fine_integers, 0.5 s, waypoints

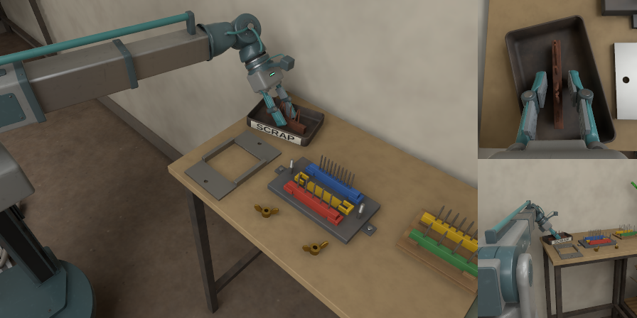R 381 767 26, 63 2 -78, 4 -100 0, 30. Base. Camera 830 180 609, -52 48 -71, 70 71 -2
38066,76702,2637,-29508,-594,-10470,3009,0,0,0

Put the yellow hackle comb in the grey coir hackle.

39105,76622,8161,-29502,-529,-10404,3014,-68,0,1
